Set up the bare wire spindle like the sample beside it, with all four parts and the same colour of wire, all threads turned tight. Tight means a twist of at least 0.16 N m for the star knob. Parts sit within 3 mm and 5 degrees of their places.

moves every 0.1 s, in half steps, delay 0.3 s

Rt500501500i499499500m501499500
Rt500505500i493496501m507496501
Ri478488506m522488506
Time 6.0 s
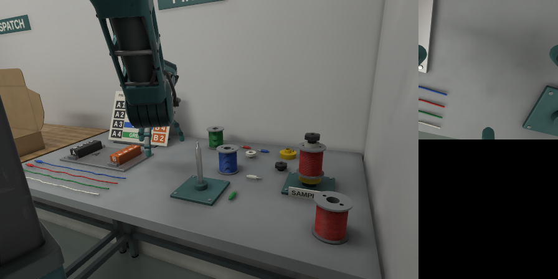C518 R454566459500600504578503437148t500416653i573542653m427542653e471520381

Rt500504500i478488505m522488505
Ri478488504m522488504
Ri478487501m522487501
Ri478488499m522488499
Ri479488498m521488498
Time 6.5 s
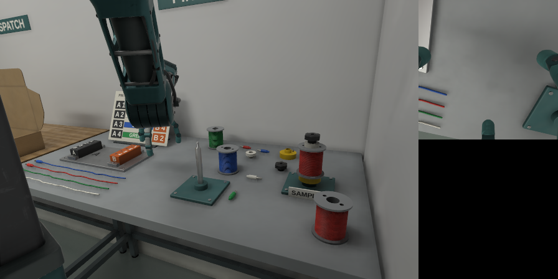C518 R454566459500600504578503437124t500421653i557533657m443533657e471520381

Ri481489497m519489497
Ri483490496m517490496
Rt500498500i484491496m516491496
Rt500497500i485491496m515491496
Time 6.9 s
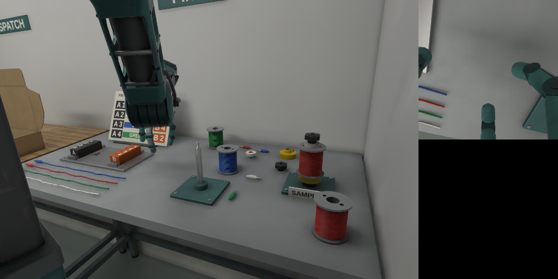C518 R454566459500600504578503437086t500421653i532519657m468519657e471520381

Ri487492496m513492496
Rt500498500i494497498m506497498
R512496499501502498500t500497499i495497498m505497498
R531488500504504496500
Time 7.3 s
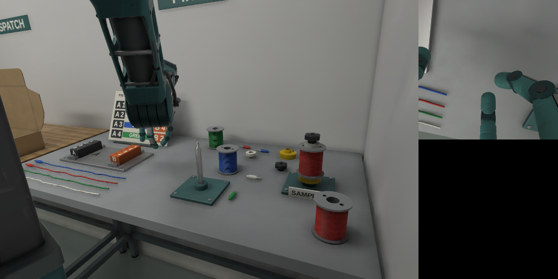C518 R454566459500600504578503437057t500420653i513508653m487508653e471520381

R560480501507508490500
R584470502511510488500
R600466501512512486500
R608466503513512484500
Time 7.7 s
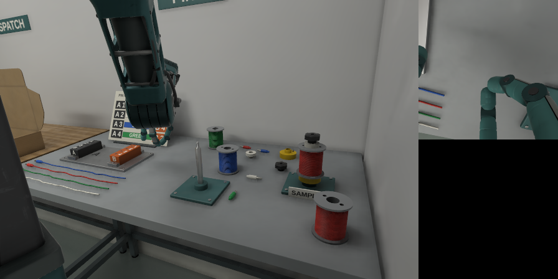C518 R457565459501600505577502436050t500416652i507504651m493504651e472520380

R611470502511512483500
R613474503511512483500
R614480504510512485500
R614486504511510488500
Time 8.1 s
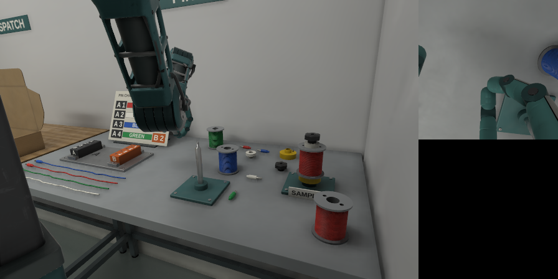C518 R476558460511599513572501430050t500416652i507504651m493504651e476521377

R615492502508510488500
R615496502508508488500
R616498505508508488500
R616500505508508488500
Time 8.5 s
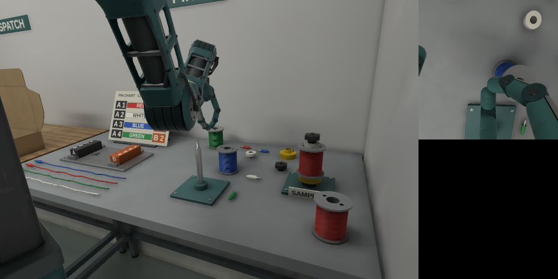C518 R503553460523595519565499424050t500416652i507504651m493504651e485521377

R615500502507508490500
R615500502507508490500
R615500502507508490500
R617500503508508488500
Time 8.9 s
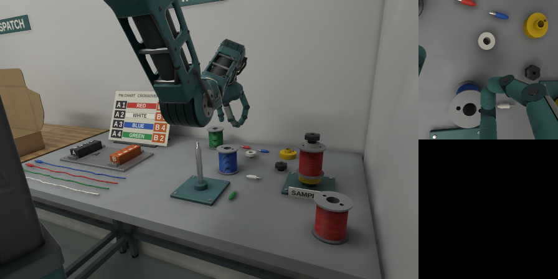C518 R525553461531592522561499421050t500416652i507504651m493504651e491519378

R614500504508508488500
R608500503507508490500
R590500503506506492500
R566500502505504494500
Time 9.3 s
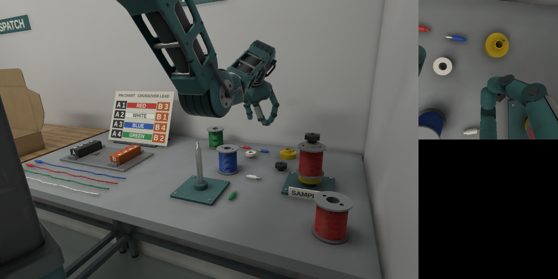C518 R550553462538589525557499418050t500416652i507504651m493504651e500515380

R538500501
hold
R502498501
hold
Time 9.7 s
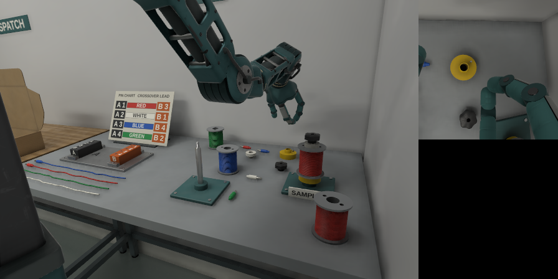C518 R570553463545585527553500415050t500416652i507504651m493504651e510509383

hold
hold
R500502500
R500510500e498512499
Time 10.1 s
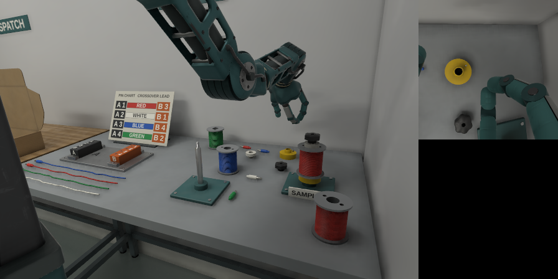C518 R571553463545585528553500415050t500416652i507504651m493504651e510509383

R500526500e498530499
R498544499e498544499
R500554500e498546499
R500556500e498546499
R500550500e498546499
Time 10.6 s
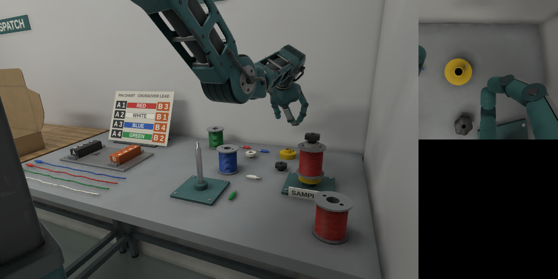C518 R571556463545585528553500415050t500416652i507504651m493504651e510511383

R500544500e500546500
R500536500e500546500
R500520500e500534500
hold
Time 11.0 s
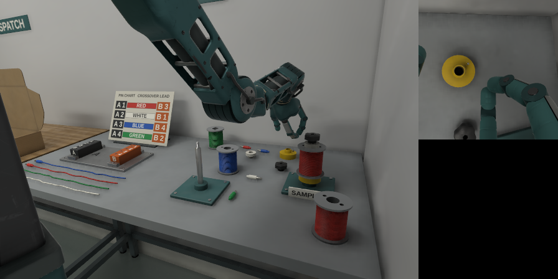C518 R571567463545585527553500415050t500416652i507504651m493504651e510521383

hold
hold
hold
R502502501
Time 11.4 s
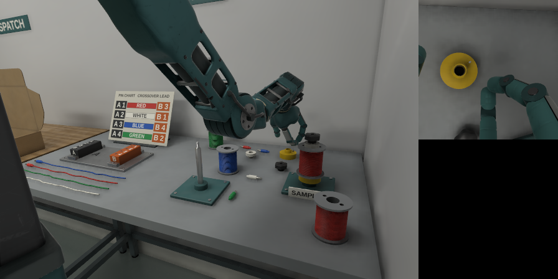C518 R571572463545585528553500415050t500416652i507504651m493504651e510528383

R511502501
R518502500
R513502500
R505502498502502501500
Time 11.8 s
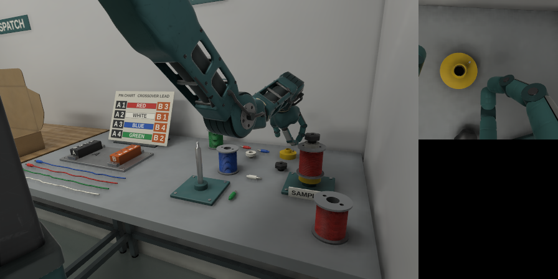C518 R571572463545585528553500415050t500416652i507504651m493504651e510527383

hold
hold
R495518502
R493538505498498499500
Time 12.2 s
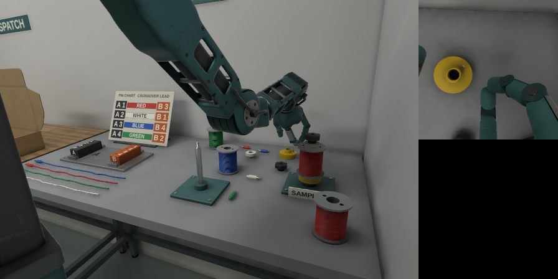C518 R573572463545585528552500415050t500416652i507504651m493504651e512526383

R493548505
R496544503
R497542501
R497538501
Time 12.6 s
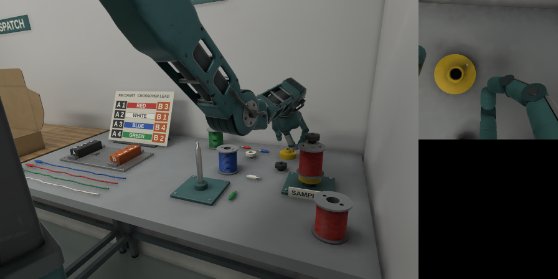C518 R572577463545585527552500415050t500416652i507504651m493504651e511526383

R496528504
R493518510
R495508509
R498504504
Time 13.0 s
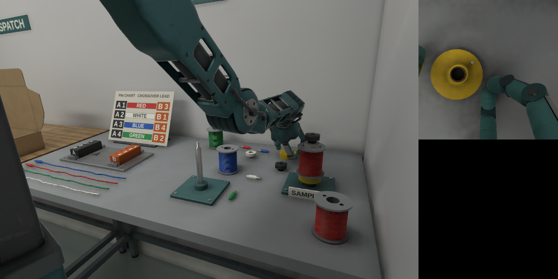C518 R572586464545585527552500415050t500416652i507504651m493504651e512526384

hold
hold
Rt500506501
Rt500508501
Rt500508501
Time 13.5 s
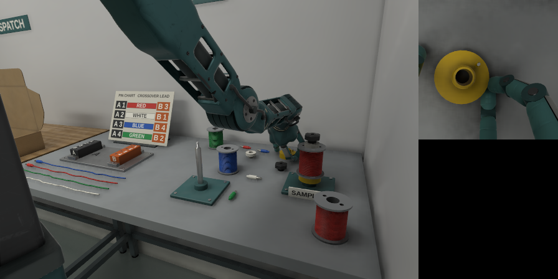C518 R571587465545585528553500415050t500416652i507504651m493504651e512525385

Rt500508501
Rt500508501
Rt500508500
Rt500507500
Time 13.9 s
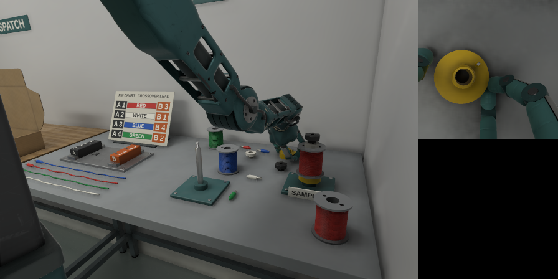C518 R571587465545585528553500415044t500425653i507504651m493504651e512525385

Rt500507499
Rt500509499
Rt500510499
Rt500513499
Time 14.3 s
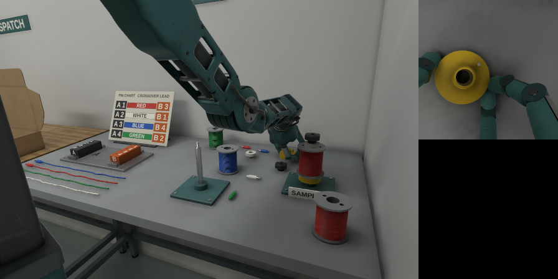C518 R571587465545585528553500415039t500433653i507504652m493504651e512525385

Rt500516500m505497497
R500496500i494496496m507496495
R500482500t500514500i492495495m508496495
R496462498
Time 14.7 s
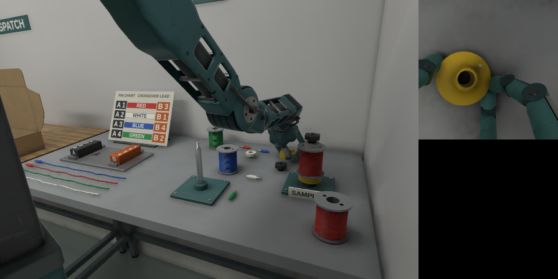C518 R571587465545585528553500415037t500436652i508504652m493504651e512525385

R480442490501504498500t500512501m506496497
R459430479501510498500i494496496
R438430468500514500500
R423434461500516500500
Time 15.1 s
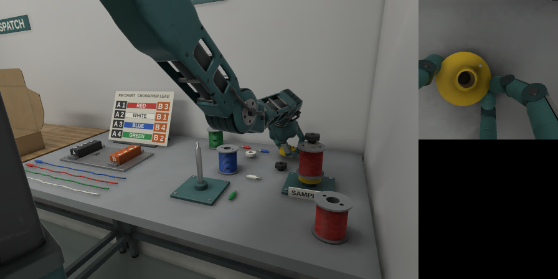C518 R571582465545585527552500415037t500436652i507504652m493504651e511526385

R418438458500518500500
R418438458500520500500
R418438458499520502500
R418440458499520502500
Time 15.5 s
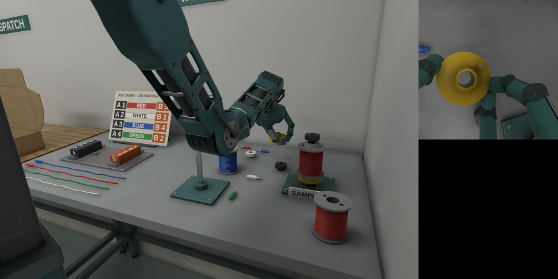C518 R557568458548584523544500410037t500436652i507504651m493504651e501535378

R417440460500520500500
R419440461500518500500
R421442462500518500500
R429446464497518501500
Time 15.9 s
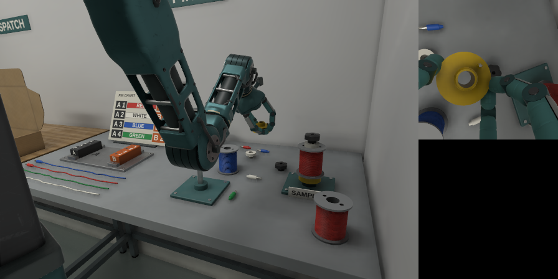C518 R541555449551585517531500405037t500436652i507504651m493504651e491540373

R445458472497514501500
R462470483500508500500
R479486492500504500500
hold
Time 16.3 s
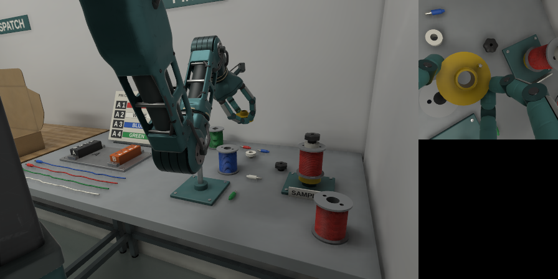C518 R525543440552585510519500402037t500436652i507504651m493504651e484542373

hold
hold
B496500500
B484500500
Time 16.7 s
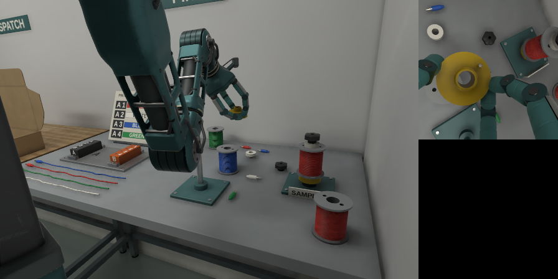C518 R521541439553585509516500401037t500436652i507504651m493504651e482541374

B467500500
B455500500
B450500500
B454500499
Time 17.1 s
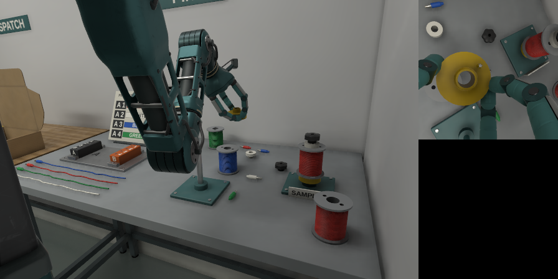C518 R520542437552585508516500401037t500436652i507504651m493504651e480541372

B467500499
B485500500
hold
hold
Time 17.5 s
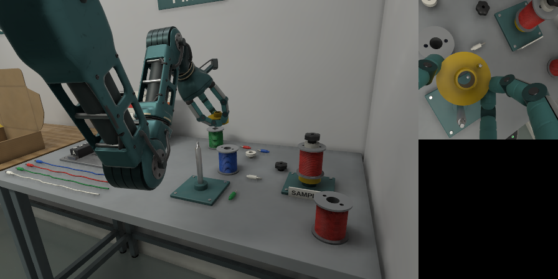C518 R505540421553584509516501401037t500436652i507504651m493504651e467541358

hold
hold
hold
hold
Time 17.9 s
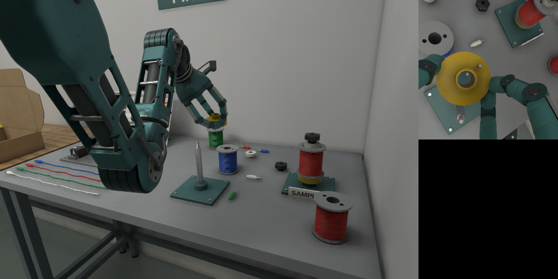C518 R505541421552585509516500401037t500436652i507504651m493504651e465541355

hold
hold
hold
hold
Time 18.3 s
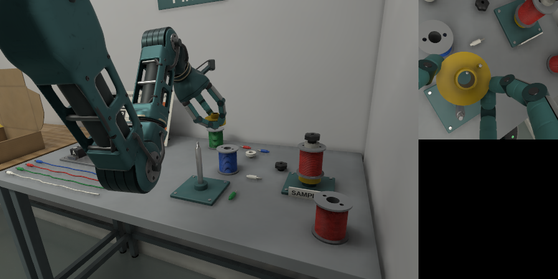C518 R504541420553584509516500401037t500436652i507504651m493504651e465541356

R481502488500504500500
R464510482500508500500
R443516471500514500500
R432518466500516500500
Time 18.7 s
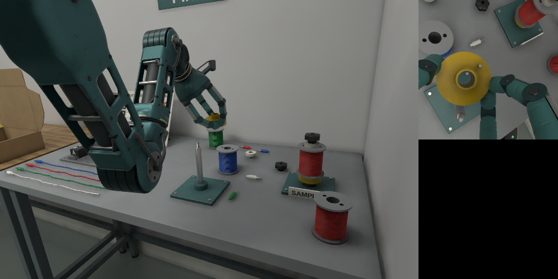C518 R504541420553585509516500401037t500436652i507504651m493504651e465541356

R438516468500514500500
R455512477500510500500
R477506488499506502500
hold
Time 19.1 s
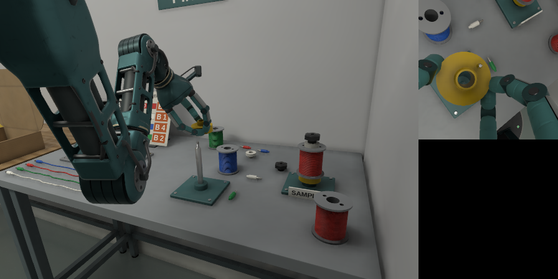C518 R492544414553585504507500400037t500436652i507504651m493504651e459544351

hold
hold
R505510498497500501500t500506501
R512520499495500502500t500510501
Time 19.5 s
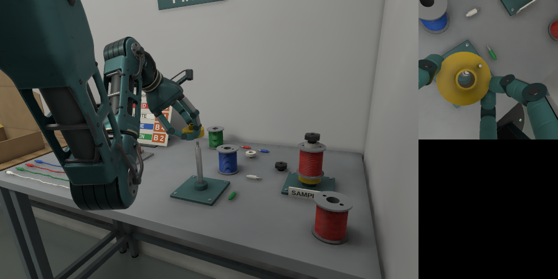C518 R488545412553585502503500400037t500436652i507504651m493504651e456545348

R513528500496500504500t500514501
R509530500496500503500t500518500
R503534499t500522500
R501536498500500500500t500524499
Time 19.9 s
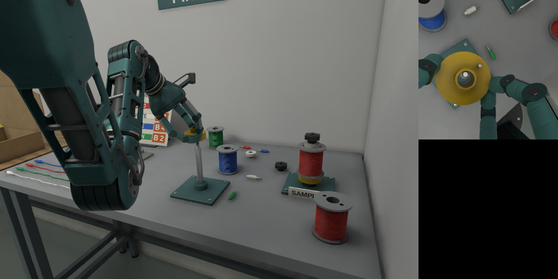C518 R490549412552586499503497400037t500436652i507504651m493504651e457545347

R500544500
R500554500
R500562500
R500566500
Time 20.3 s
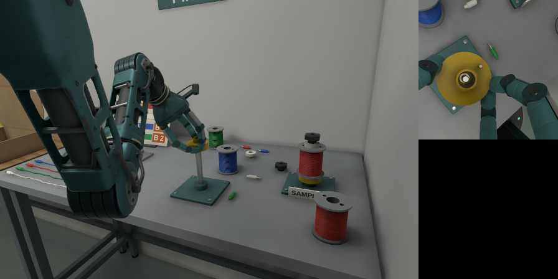C518 R490555412551586498503496400036t500437652i508504652m493504652e457546344

R501568498
R500564500
R500552500
R500538500
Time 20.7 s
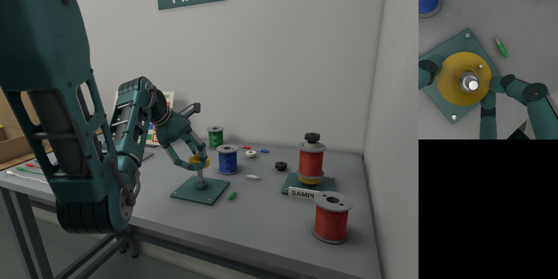C518 R490569412551586498503496400036t500437652i508504652m493504652e457547337

R501528498
R500522500
R500512500
R500504500
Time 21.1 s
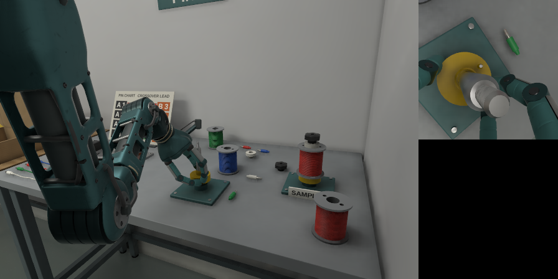C518 R490579412551586498503496400036t500437652i508504652m493504652e456548332

hold
hold
Rt500492501
hold
Rt500492501
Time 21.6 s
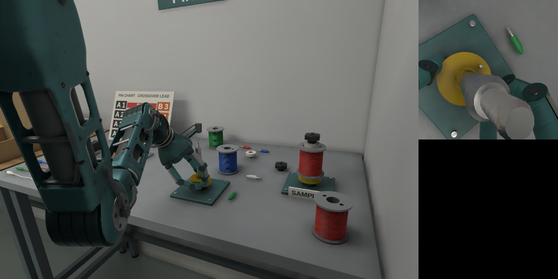C518 R490581412551586499503497400036t500437652i508504652m493504652e456548331

Rt500491500
Rt500491500
Rt500491500
Rt500491499
hold
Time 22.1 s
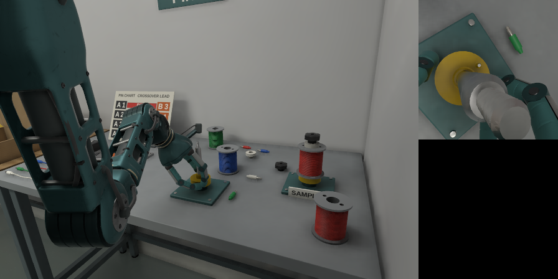C518 R490581411551586499503497400042t500428653i507504651m494503651e456548331

Rt500497499
hold
hold
R501484498t500497499
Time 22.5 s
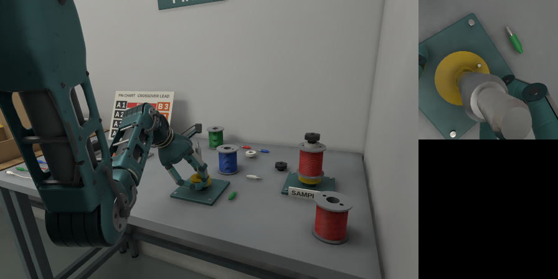C518 R490581411551586499503497400049t500416653i507504651m494503651e456548331

R500464496
R500436496
R499418497
R500404500
R504400497
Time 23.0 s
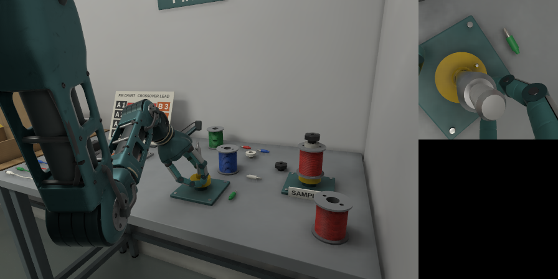C518 R490578411551586499503497400051t500414652i507504651m494503651e456548332

R518408487498506495500
R536428469497512492500
R558470448496518487500
R575506432496522482500
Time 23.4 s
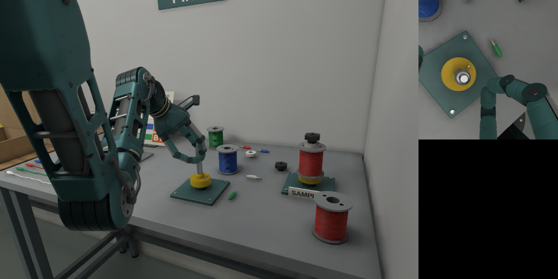C518 R490559411551586499503497400051t500413651i507504651m494503651e457547340

R583526425497524479500
R584528424497524479500
R583530425496524478500
R584530426496524478500
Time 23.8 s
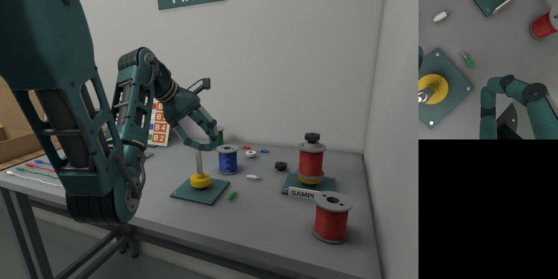C518 R501551401558581491492495400051t500413651i507504651m494503651e458547339

R584530426496524478500
R583530425497524479500
R581530429497524480500
R575526435497522480500
